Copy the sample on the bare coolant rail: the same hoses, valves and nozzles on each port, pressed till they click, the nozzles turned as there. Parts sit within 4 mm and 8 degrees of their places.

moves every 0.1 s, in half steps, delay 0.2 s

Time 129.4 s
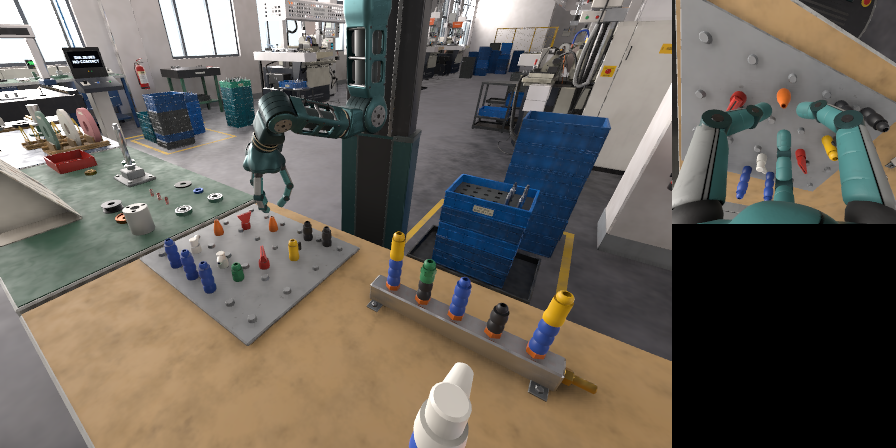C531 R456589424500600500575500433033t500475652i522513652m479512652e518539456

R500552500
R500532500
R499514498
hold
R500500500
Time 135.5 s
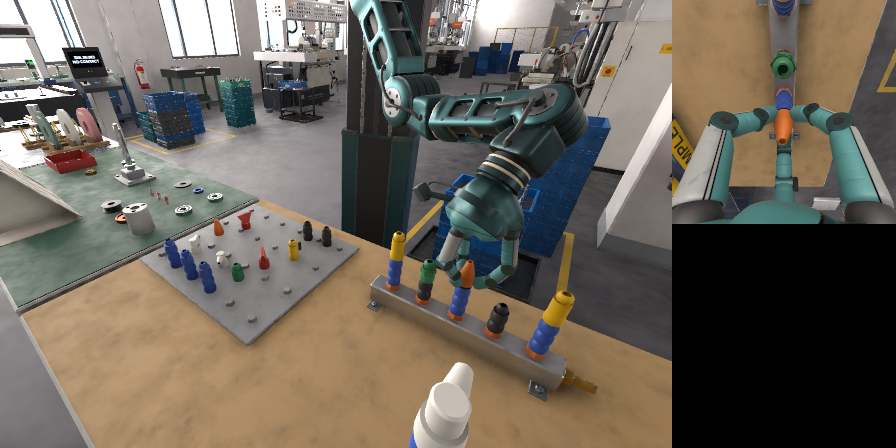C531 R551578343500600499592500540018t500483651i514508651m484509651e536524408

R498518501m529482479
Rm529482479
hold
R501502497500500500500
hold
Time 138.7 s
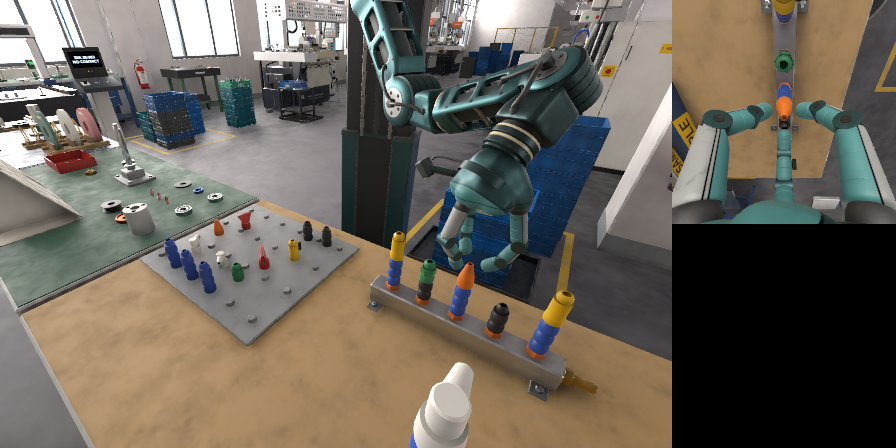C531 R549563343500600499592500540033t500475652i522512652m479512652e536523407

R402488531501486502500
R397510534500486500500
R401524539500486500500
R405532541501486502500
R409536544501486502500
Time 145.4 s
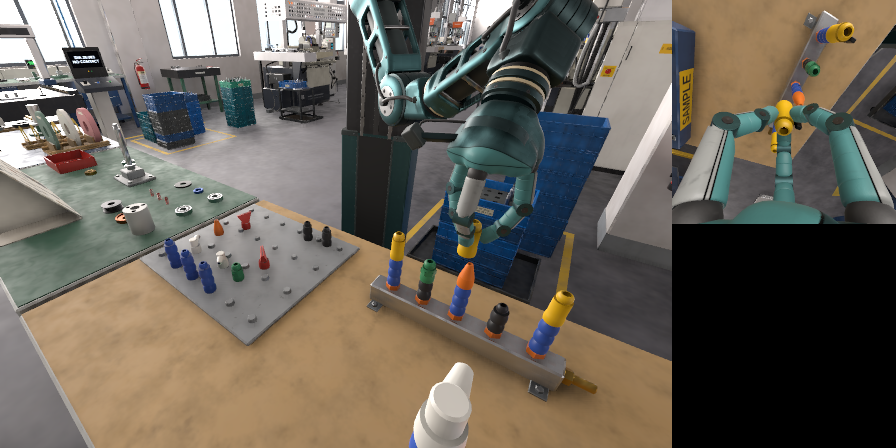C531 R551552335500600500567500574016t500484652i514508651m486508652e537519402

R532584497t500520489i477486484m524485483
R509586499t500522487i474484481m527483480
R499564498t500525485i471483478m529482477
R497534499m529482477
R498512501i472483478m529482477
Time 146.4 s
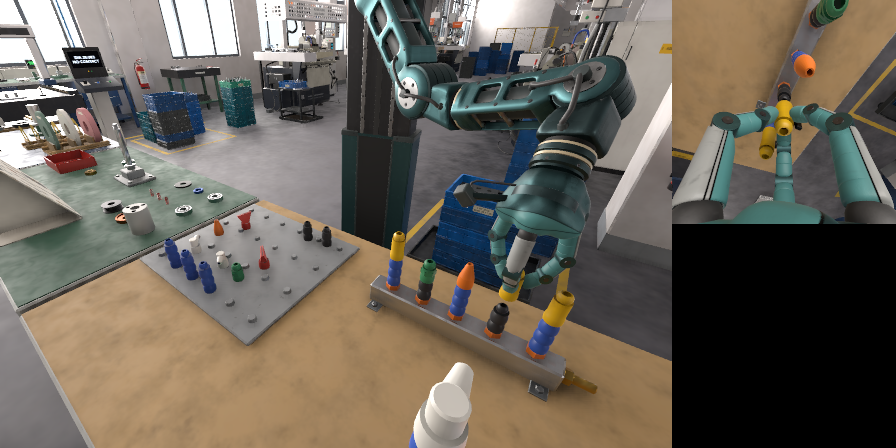C531 R563571334501600500567500574015t500484652i514508651m486508652e541519403

R500528500t500519489i478486485m523485484
R501522502t500517491i480487487m520486486
R500516500i480487487m521486486
R500514500i480487487m521486486
R498516501t500519490i479486486m522485485
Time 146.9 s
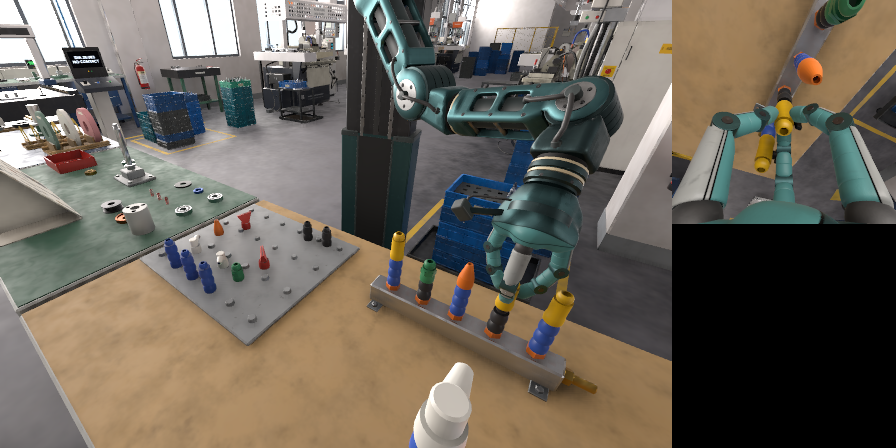C531 R563576334500600499565501576016t500484652i514508651m486508652e540520404

R499520503t500521488i476485483m525484482
R499522503t500523486i473483480m528482479
R499524503t500524486i472482479m529481478
Ri472483479m529481478
Rt500524486i472483479m529481478
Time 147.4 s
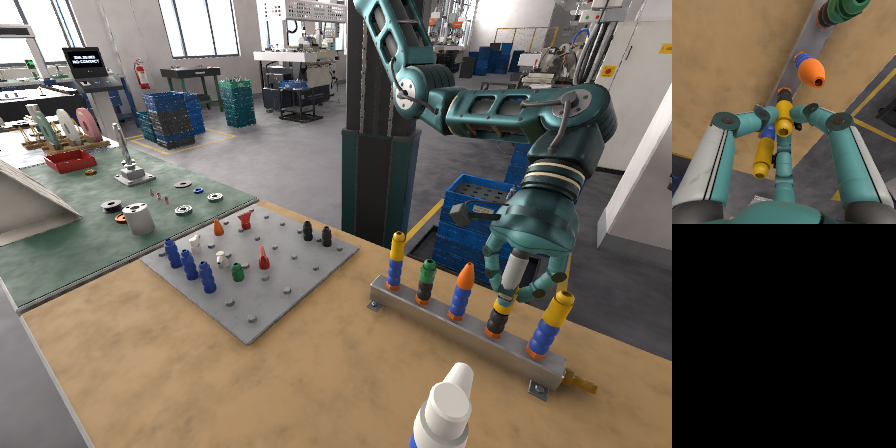C531 R563578334500600498564501576015t500484651i514508651m486508651e540520404

Ri472483479m529481478
Ri472483479m529481478
R501502497500500500500i472483479m529481478
Ri472483479m529481478
Ri472482479m529481478
Ri472482479m529481478
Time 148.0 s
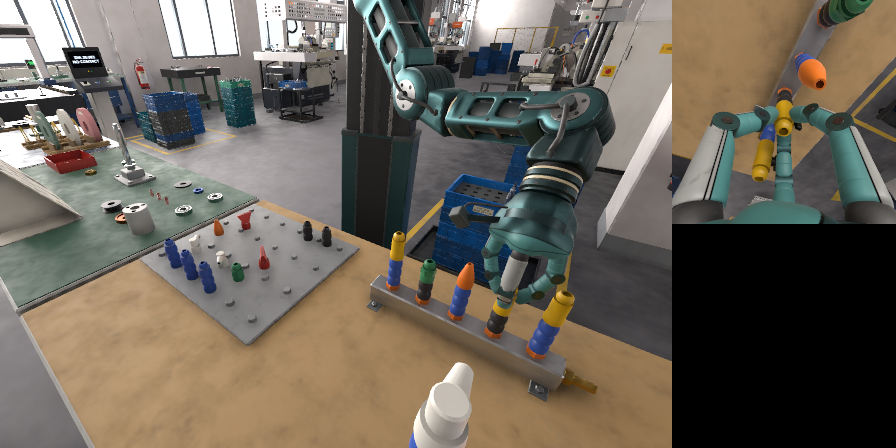C531 R563578333500600498564501576015t500484651i514508651m486508651e540520405

Ri472482479m529481478
R500500500i472482479m529481478
Ri472482479m529481478
Ri472482479m529481478
Ri472482479m528481478
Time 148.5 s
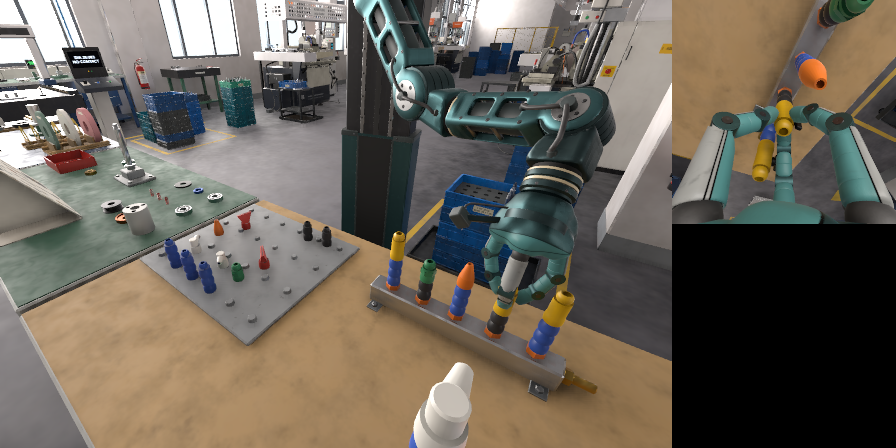C531 R563578333500600498564501576015t500484651i514508651m486508652e540520405

Ri472482479m528481478
Rt500514493i484489490m517489490
Rt500501499i498499499m502499499
Rt500499500i501500500m499500500
Rt500499500i501500500m499501500
Rt500499500i501501500m499501500
Rt500498500i502501500m498501500
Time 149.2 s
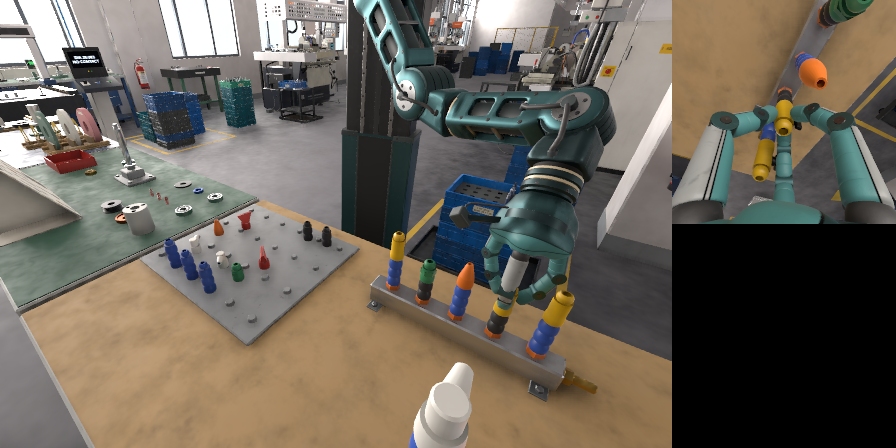C531 R563578333500600498564501576019t500482652i516509652m484509652e540520405

Rt500494500i505503500m494503500
Rt500494500i505503500
hold
hold
R500490500501500502500i501500501
R498468501
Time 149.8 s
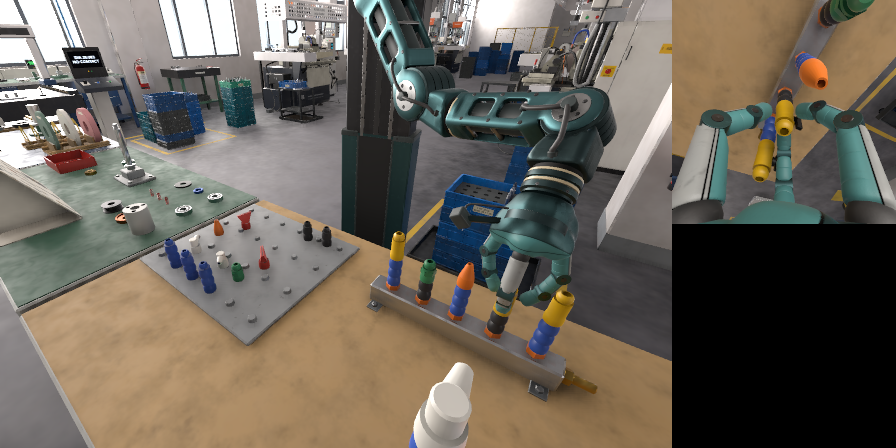C531 R563578333500600498564501576033t500475652i521512652m478512652e540520405

R494444502
R480422506502500499500
R459420511502502499500t500500501
R428444518503504501500
R405474524501506502500
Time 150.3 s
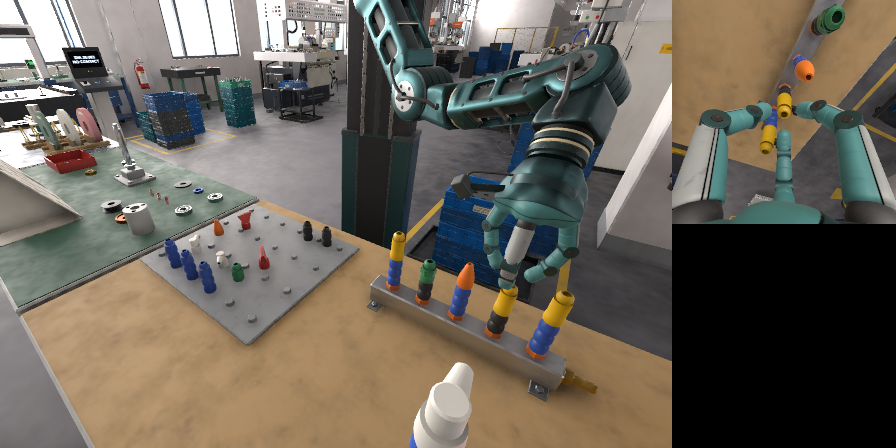C531 R561565334500600498565501576034t500475652i522513653m478513652e540520405

R397496527501506502500
R396510528501508502500
R396516526500508500500
R399520526500506500500
R399522526501506502500
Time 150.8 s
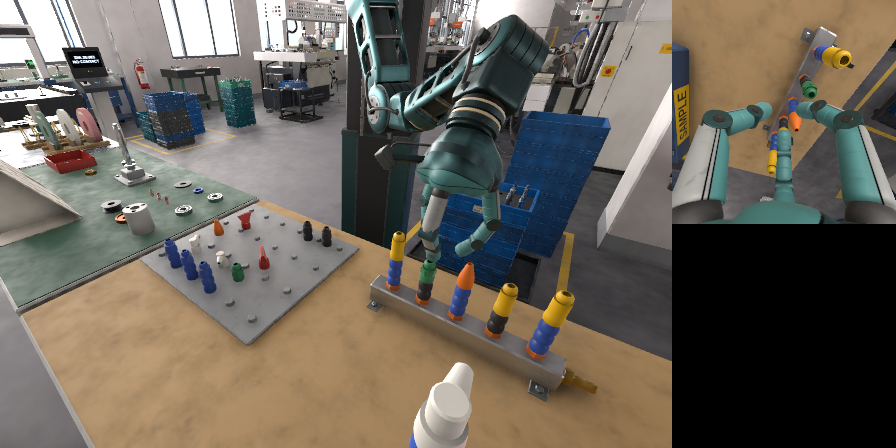C531 R532561341500600499570501572034t500475653i522513653m478513652e525529413

R399524526501506502500
R398522524500508500500
R399522526500508500500
R399522526501506502500
R399524526501506502500
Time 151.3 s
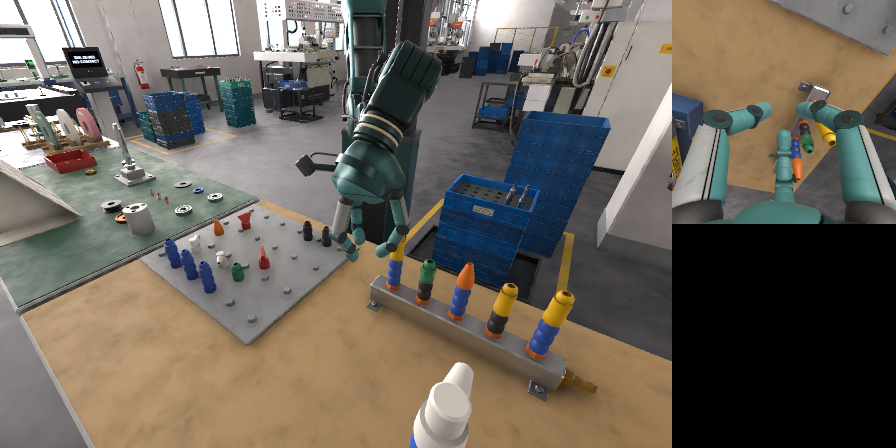C531 R505567348500600499574500567034t500475653i522513653m478513652e514534422

R399522526500506500500
R399522526500508500500
R399522526498508501500
R399524526499506503500
R399524526501506502500
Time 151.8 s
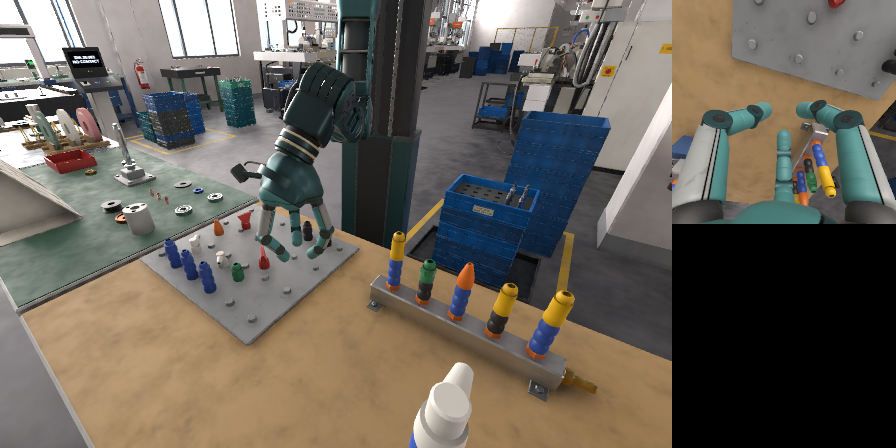C531 R481573355501600500578500563034t500475653i522513653m478513652e508536427

R399522526500506500500
R399522526498508501500
R399522526499508503500
R399522526501506502500
R408518522501506502500
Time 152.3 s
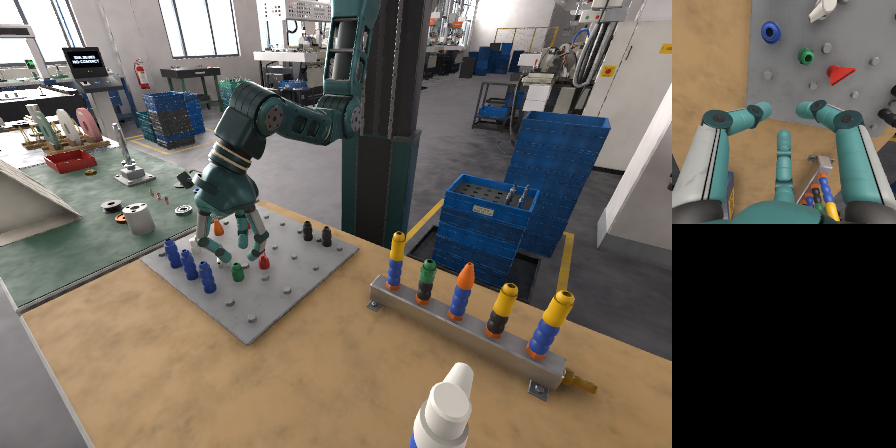C531 R451580362501600500582500558034t500475653i522513653m478513652e498535428

R428514518
R455510512498502501500
R479504505498502501500
hold
hold
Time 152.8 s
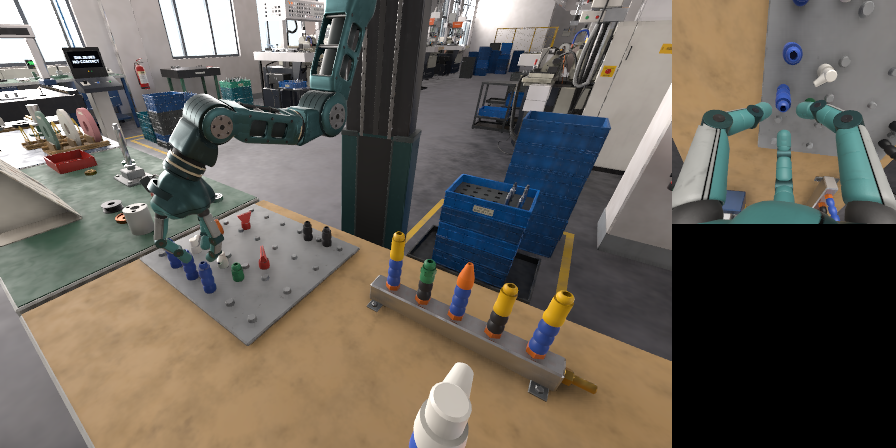C531 R434583367501600500584500555034t500475653i522513653m478513652e491533426

hold
hold
R502520499
R503538501
R503546501
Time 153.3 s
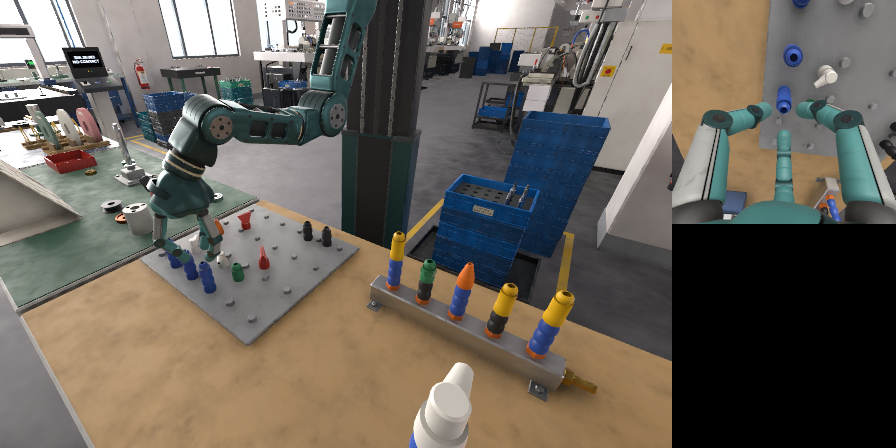C531 R434583366500600499584500555034t500475653i522513653m478513652e491533426

R500540500
R500530500
R500520500
R500510500
hold
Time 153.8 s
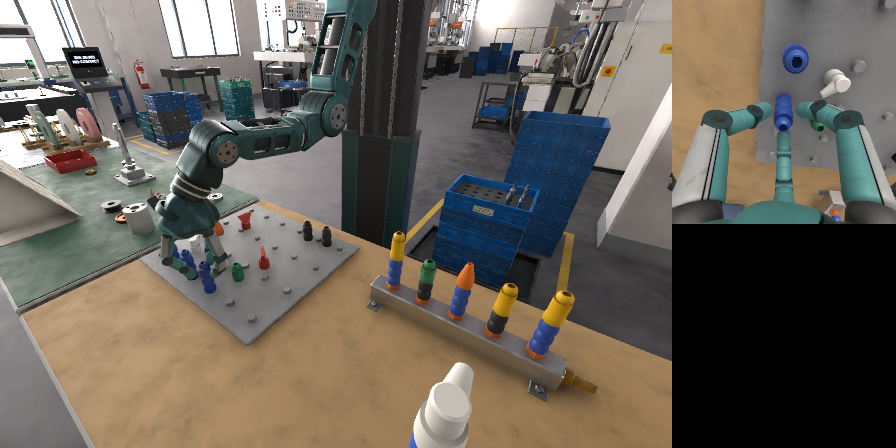C531 R435594366500600500584500555034t500475653i522513653m478513652e492533427

R500500500
Rt500506500i495497500m504498500
hold
Rt500506500i495497500m504498500
Rt500506500i495497500m504498500
Rt500506500i495497500m504498500
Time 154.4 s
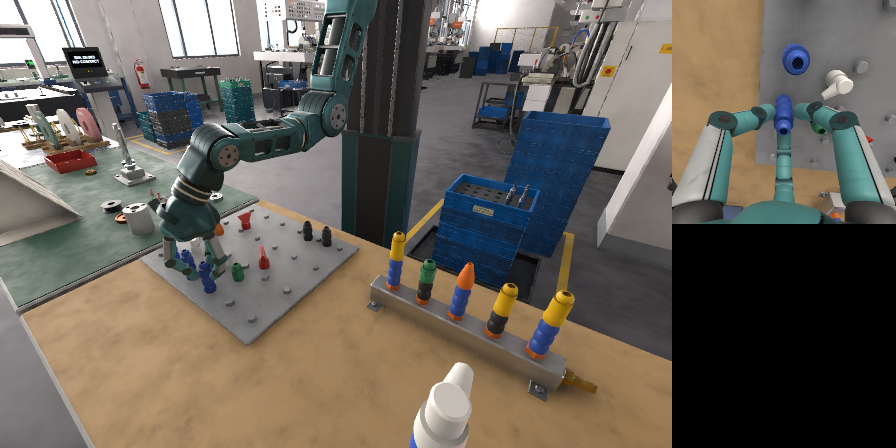C531 R435594366500600500584500555023t500481653i517510653m482511652e492533427

Rt500501499i499500499m504498500
Rt500506497i493496496m506496497
Rt500517491i480489488m518490489
Rt500521489i475486484m523487485
hold
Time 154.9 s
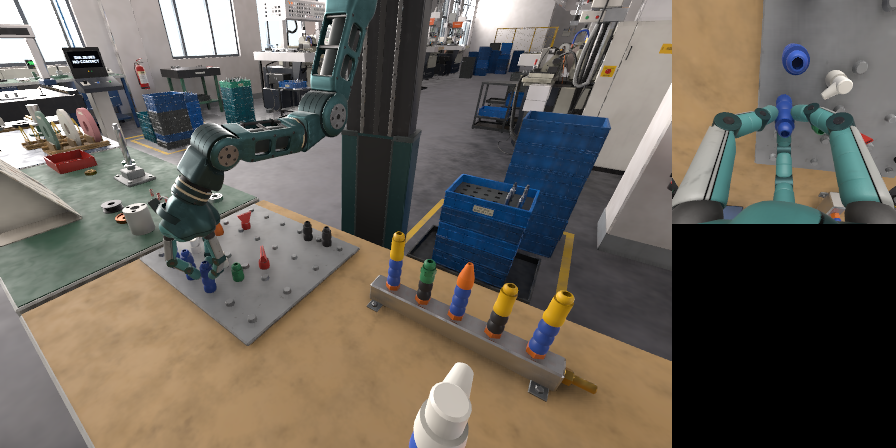C531 R435594366500600500584500555018t500484653i515509652m484509652e492533427

Rt500519490
R504490499
R511474495
R534464486
R566464472500498500500
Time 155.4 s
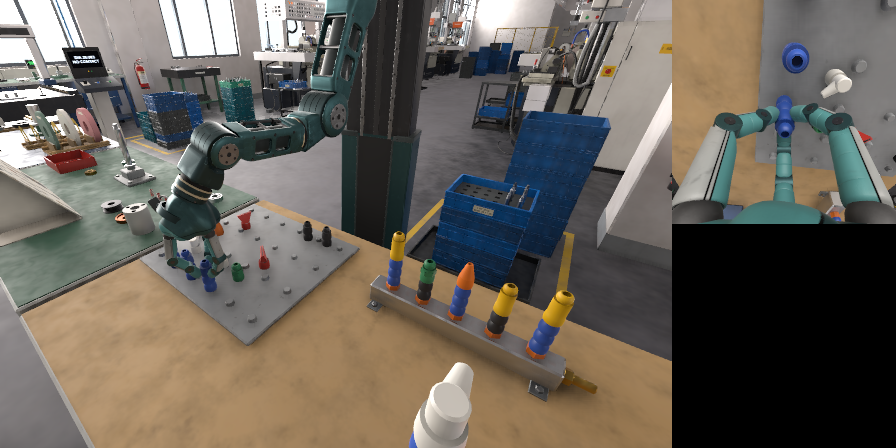C531 R435593366500600499584500555016t500485652i514508652m485509652e492533427

R590466465t500520489i476486484m523487485
R598468462502498499500t500522487i473484481m526485482
R597466465502496499500t500525485i470483478m529484479
R597468467t500526484i469482476m530483477
R598468469
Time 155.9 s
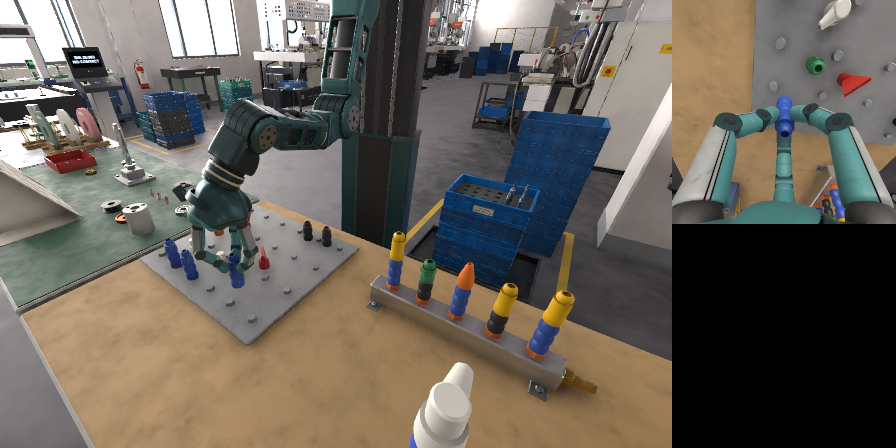C531 R455584358500600500583500556015t500485652i514508652m485509652e499535427

R598468473500498500500
R598466476
R601466481501496497500
R601466484
R601466488
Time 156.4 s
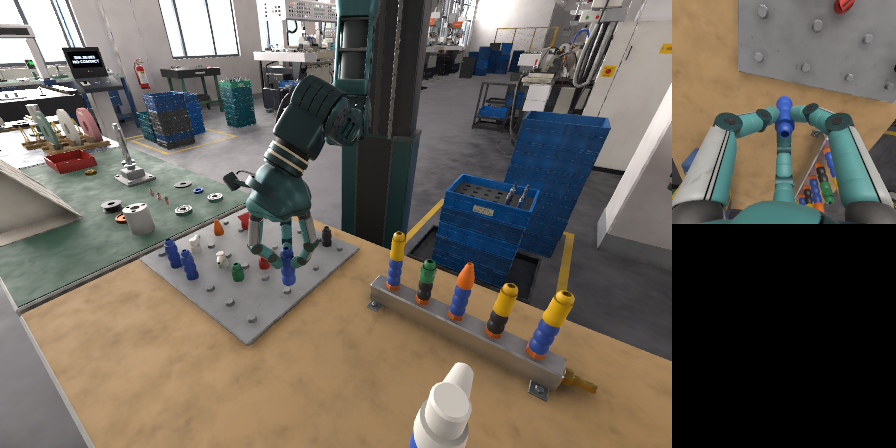C531 R481575351499600499582501558015t500485652i514508652m485509651e507535425

R602466493500498500500
R603466497
R603468502502496499500
R604468503
R603470504
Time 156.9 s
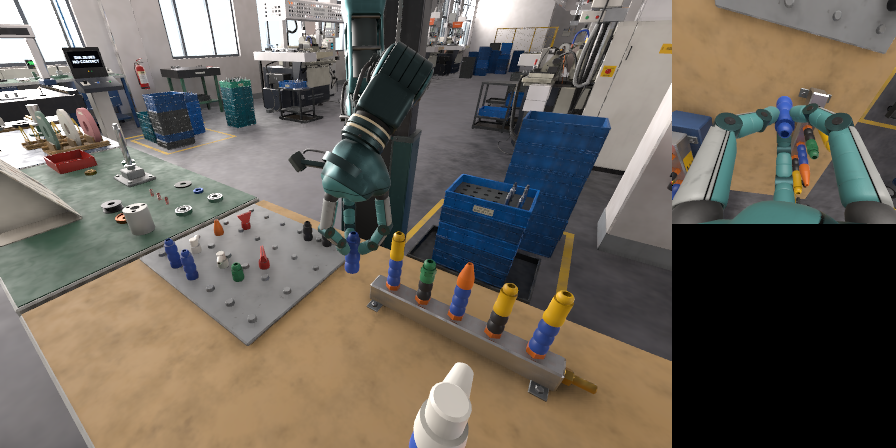C531 R512565349499600499580501560015t500485652i514508652m485509651e517533420

R603474509501498497500t500523487i472483480m527485481
R592482510t500521488i475485482m524486483
R569492508502498499500t500518490i478487485m521488486
R542498505
R518500502i478486486
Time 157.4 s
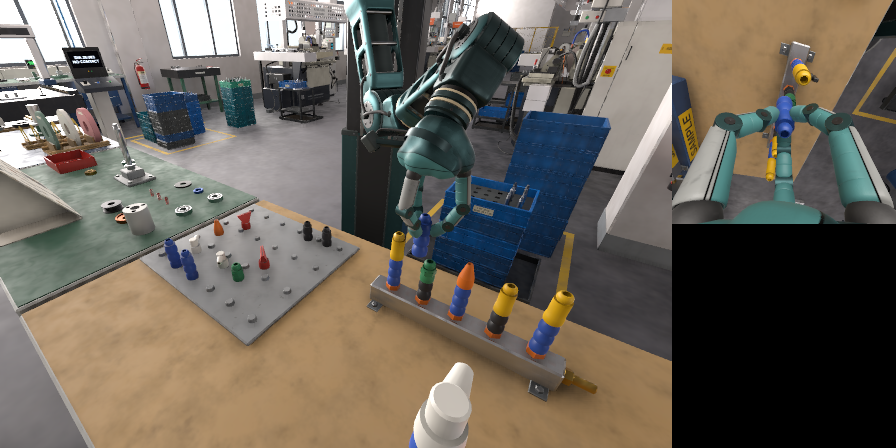C531 R535559351500600499579500561015t500485652i514508652m485509651e526531417

hold
hold
hold
hold
R497516499
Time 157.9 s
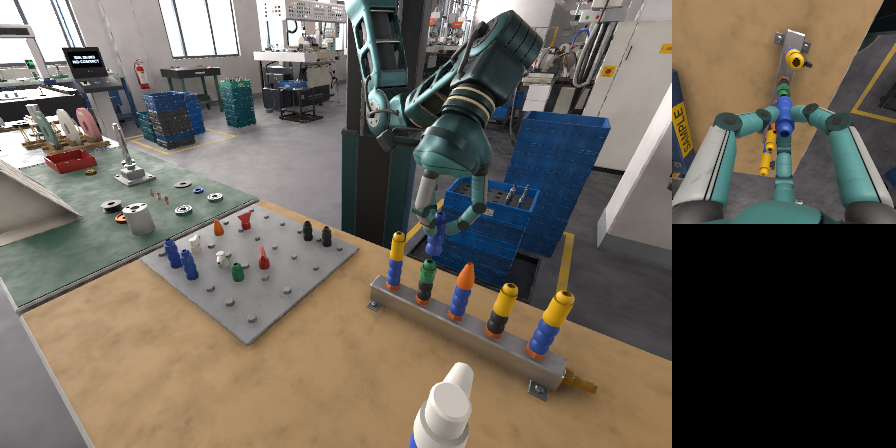C531 R539559351500600500579500562016t500485652i514508652m485509651e528530416

R494530499
R496530501
R498522501
R500516500
R500514500
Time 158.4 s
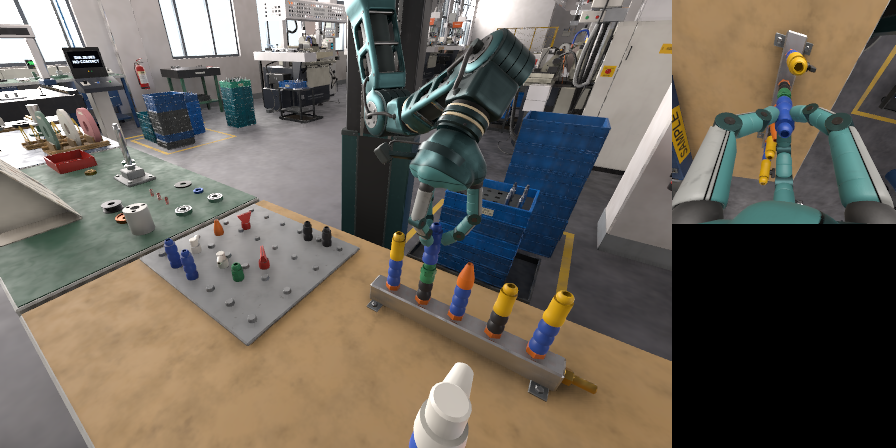C531 R538565351500600500579500562016t500485652i514508652m485509651e527531418

R500514500
R500512500
R499512503t500520489i476485484m523487485
R499516503t500522487i473484481m526485482
Rt500525485i471482478m529484479
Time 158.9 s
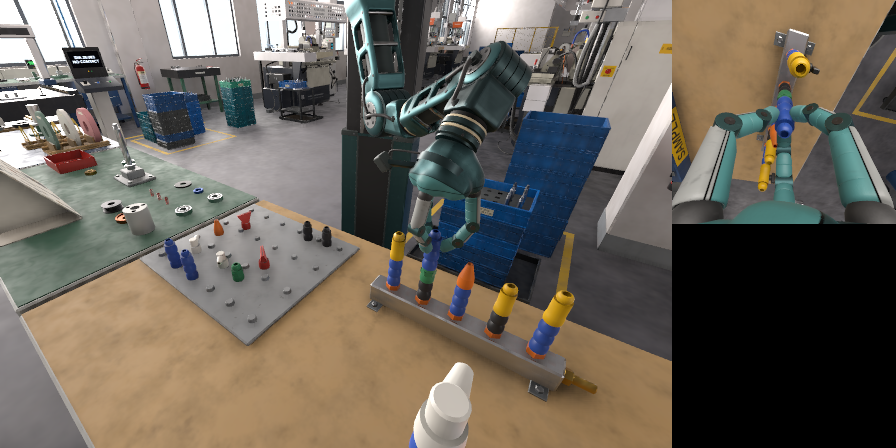C531 R538567351500600500579500562016t500485652i514508652m485509651e527532419

Ri470482477m530483478
R498514501i470482477
Ri470482477
R501502497500500500500
hold
hold
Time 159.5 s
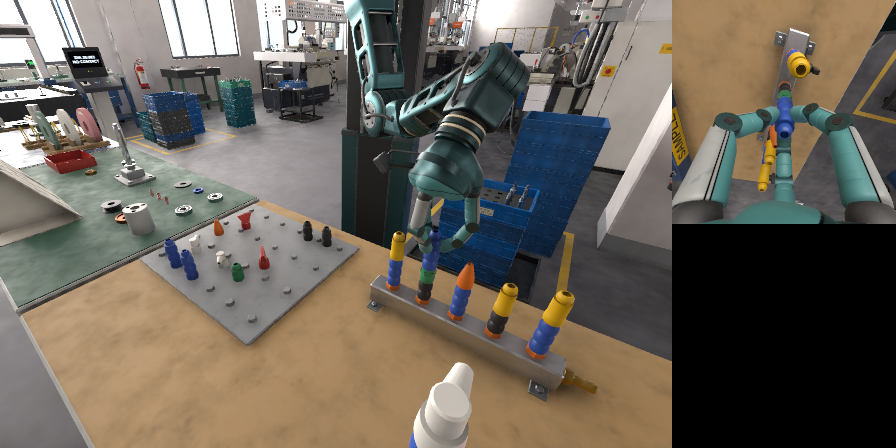C531 R538567351500600499579500562015t500485652i514508652m485509651e527532419

hold
hold
R500500500
hold
hold
hold
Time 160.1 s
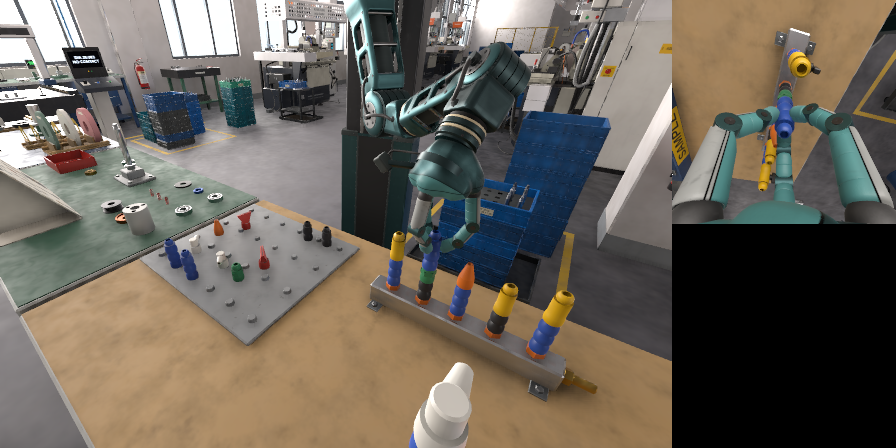C531 R538567351500600499579500562015t500485652i514508652m485509651e527532419

hold
Rt500515493i482489490m518490490
Rt500501499i498499499m502499499
Rt500499500i501500500m499500500
Rt500499500i501501500m499500500
Rt500499500i501501500m499501500
Rt500498499i501501499m498501499
Rt500492500i505503500m494504500
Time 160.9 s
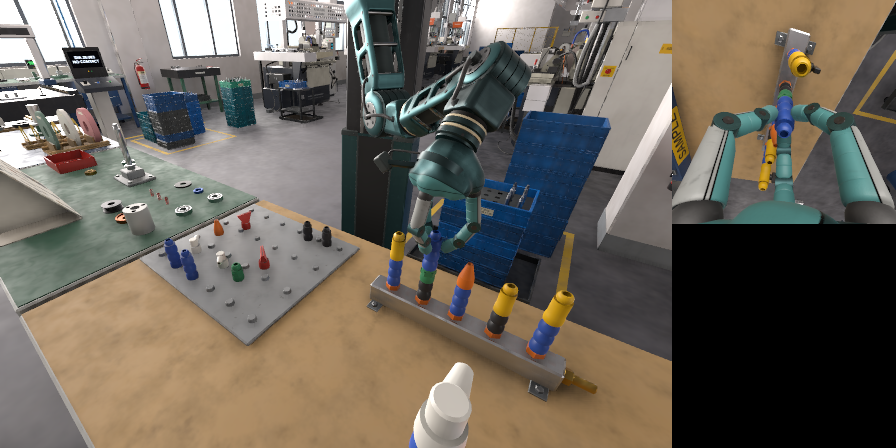C531 R538567351500600499579500562020t500483653i516509652m483510652e527532419

Ri506503500
Ri504502501m496502501
Rm500500501
R500490500502500499500
R498468501
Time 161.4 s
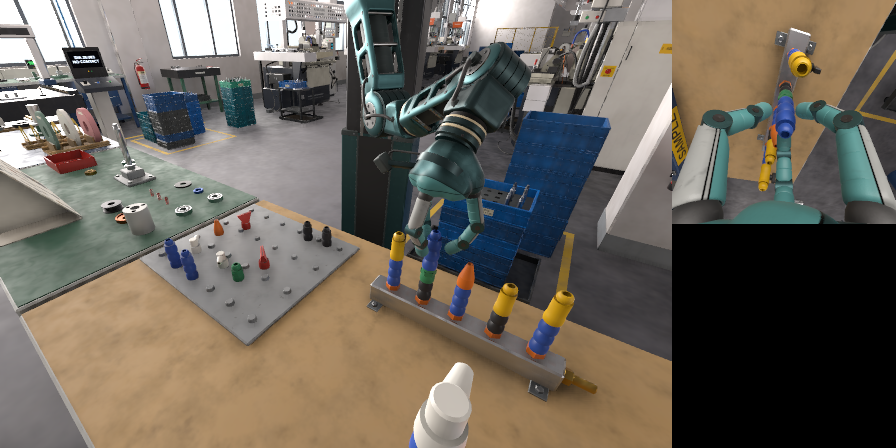C531 R538567351500600499579500562034t500475653i522512653m477513652e527532419

R492444506
R476424511501502502500
R453432520501504502500
R425466532501506502500
R406502540502508499500
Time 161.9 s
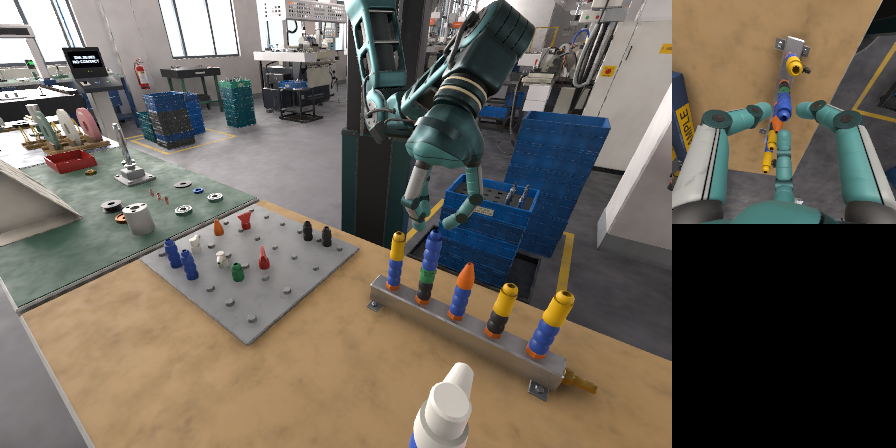C531 R533553353500600500580500561033t500475653i522512653m478513653e526531416

R400524542502510499500
R402536541501510502500t500496500i504502500m496502500
R406542540499508503500
R408544539499508503500
R408546539500510500500
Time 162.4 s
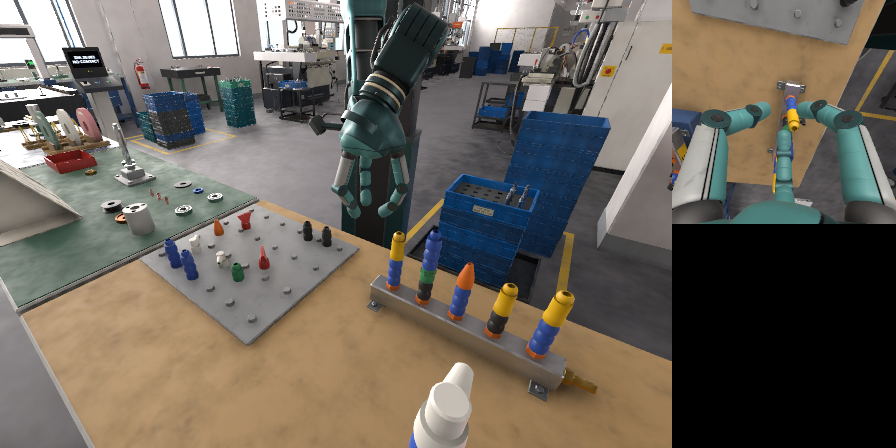C531 R508559364501600500584499554039t500472653i524514653m476514653e515536429

R408546539500510500500
R406546540499508503500
R408546539499508503500
R408546539499508503500
R408546539498508501500
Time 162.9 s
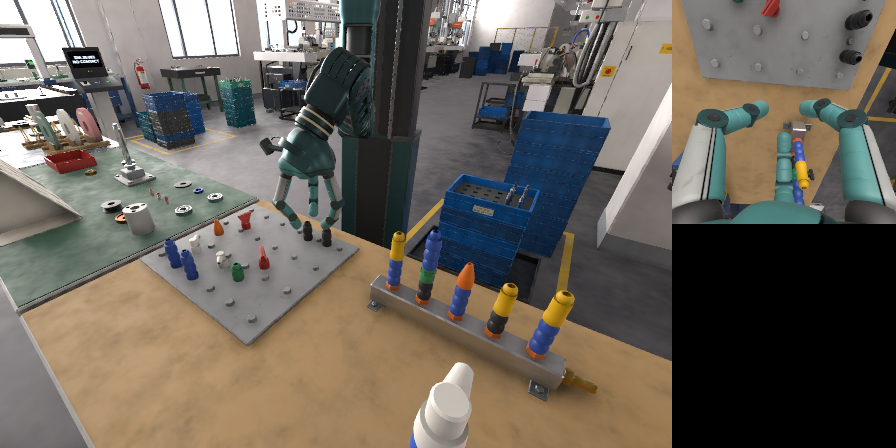C531 R483571375501600500588499547042t500471653i525515653m475515653e510539442

R408546539498510501500
R417542535499508503500
R434532528499506503500
R456520518501504502500
R480508506
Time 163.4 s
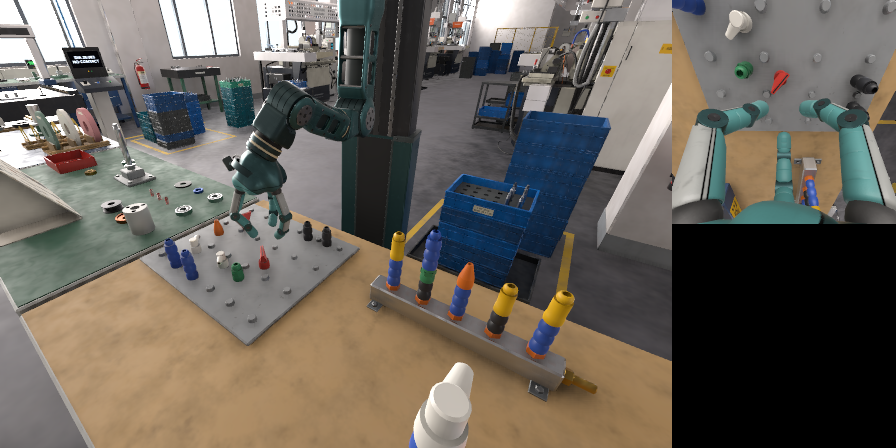C531 R462581384501600499591500541042t500471653i525515653m475515653e510539447

hold
hold
hold
hold
R500520500
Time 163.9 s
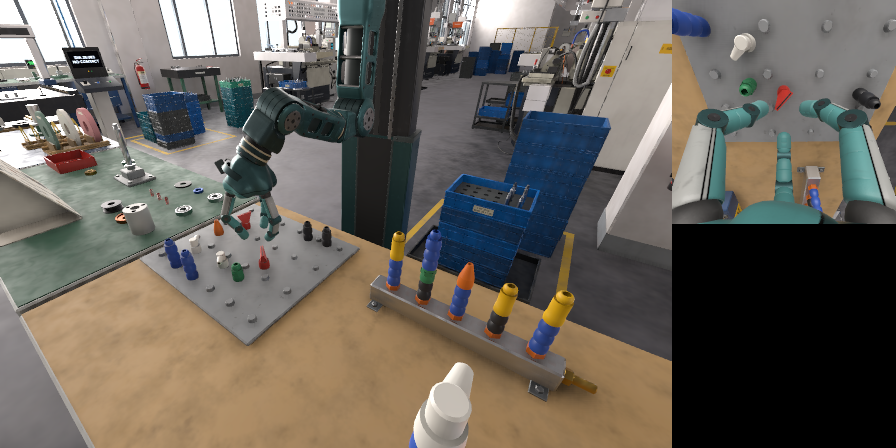C531 R458583385500600500592500540042t500471653i525515653m475515653e509539447

R500540500
R502556499
R500562500
R500566500
R501562502
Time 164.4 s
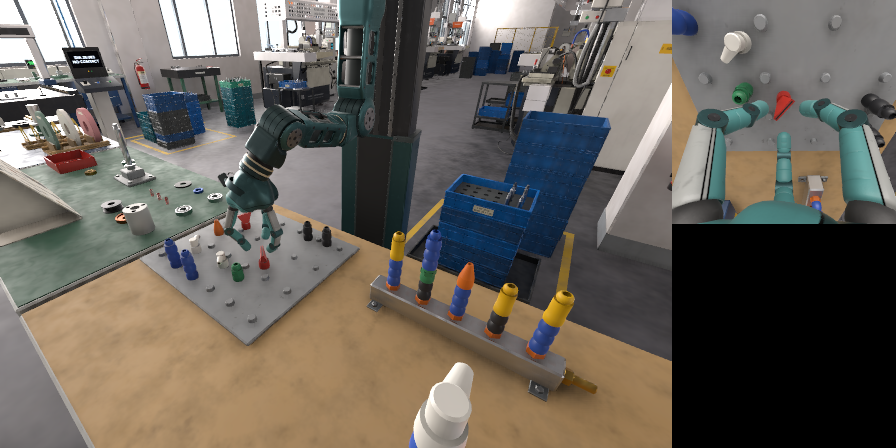C531 R459594385500600500592500540042t500471653i525515653m475515653e510539447

R500544500
R500526500
hold
hold
Rt500503500i497498500m503498500
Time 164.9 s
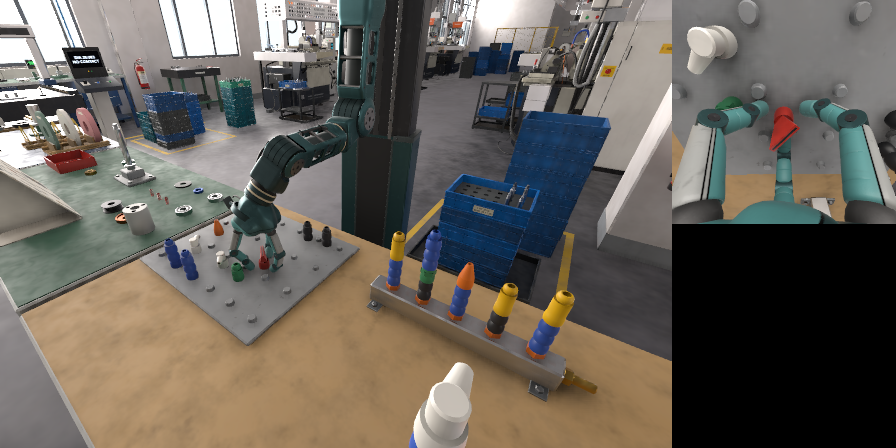C531 R458604385500600500592500540042t500471653i525515653m475515653e510539447

R500500500t500506500i495497500m505497500
hold
Rt500506500i495497500m505497500
Rt500505500i495497500m505497500
Rt500505500i495497500m505497500
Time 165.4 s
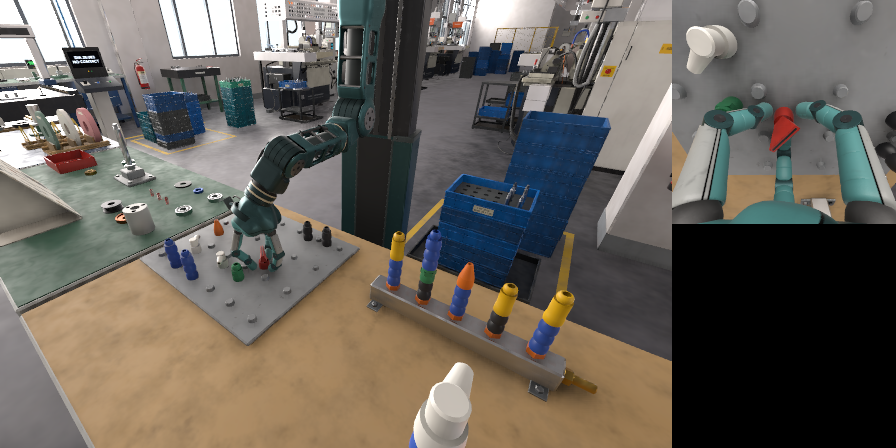C531 R459604385500600500592500540031t500477653i521512653m479512653e510539447

Rt500506500i495497500m505497500
Rt500501500i499499500m502499500
Rt500510495i487493493m513493493
Rt500519489i475486484m524486484
Rt500526484i468481475m532482475
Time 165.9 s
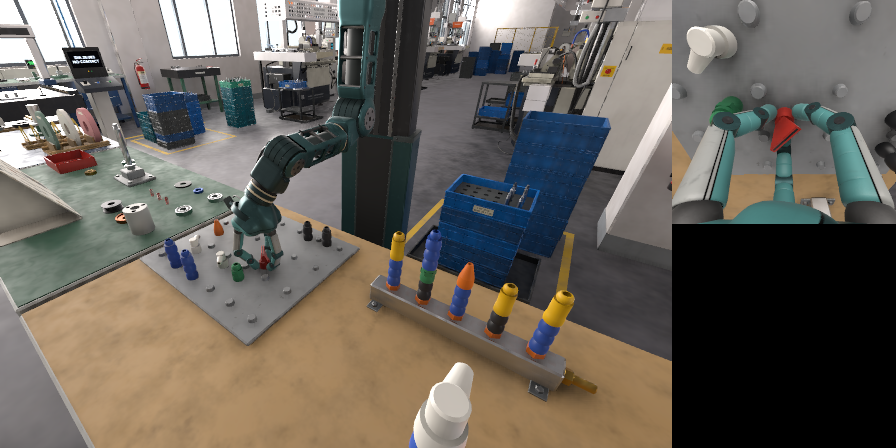C531 R459604385500600500592500540022t500481653i517510653m483510653e510539447

Rm531482476
hold
Rm530483477
Rt500523486
R500496500
R502478499
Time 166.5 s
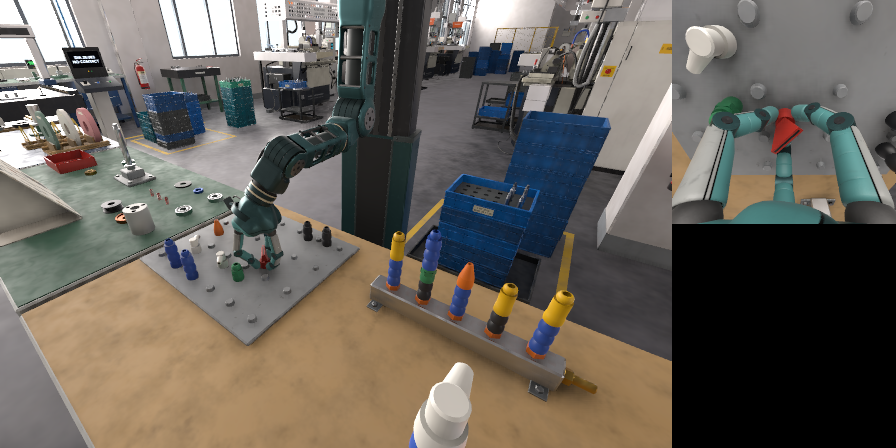C531 R459604385500600500592500540018t500484651i516509652m485509652e510539447

R508456497500498500500
R531434488500492500500
R556424479500486500500
R573428469500482500500
R583436465500480500500
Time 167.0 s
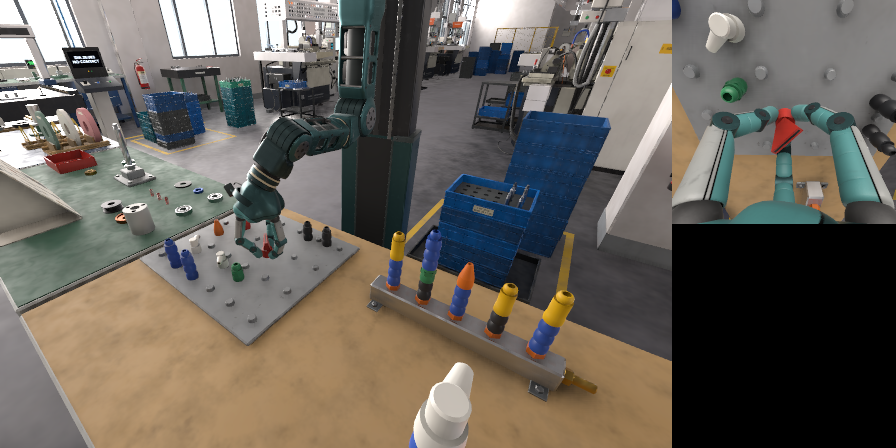C531 R465591383500600500590501544018t500484651i516509652m485509652e511539449

R586442463502480499500
R589444460501478497500
R589448460501478497500
R592450461501478497500
R594450460501478497500
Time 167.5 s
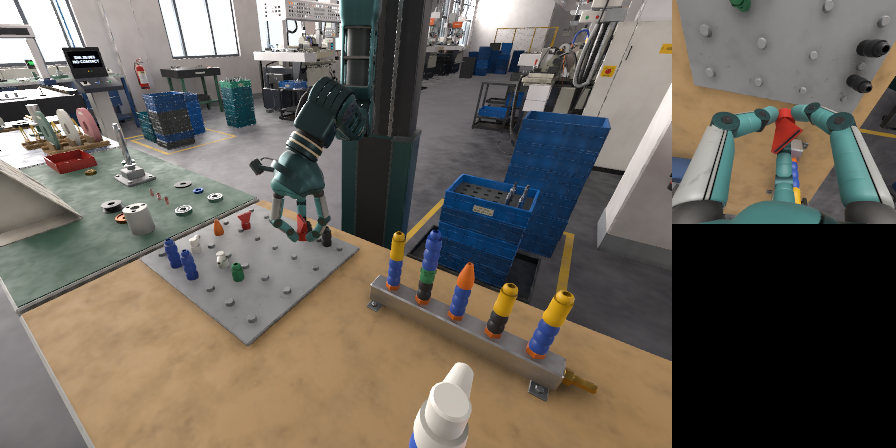C531 R487576373499600500580501561018t500484651i516509652m485509652e511539446

R592450461502478499500i468482476m531484478
R592450461500478500500i468482476m531484478
R594450460499478498500i468482476m531484478
R594452460501478497500i468482476m531484478
R594454460502476499500t500523487i468482476m531484478
